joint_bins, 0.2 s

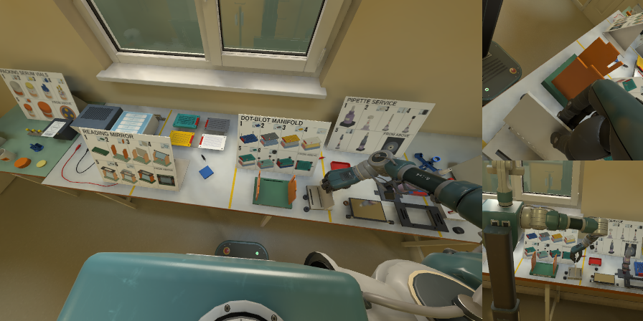R joints 56 71 -94 77 -51 61 63, 385 -368 129, 0 0 -100, -18 98 0, 0, tips 15 38 124, 21 53 126, 4 51 124, -13 48 121, -27 50 110. Torso joints 881. Base. Head 4 60. Camera 120 -2 805, 50 4 -87, 7 -100 0

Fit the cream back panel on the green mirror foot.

139 140 132 145 122 137 142 1 128 128 128 128 128 128 128 128 128 128 128 128 128 128 128 128 128 128 128 128 128
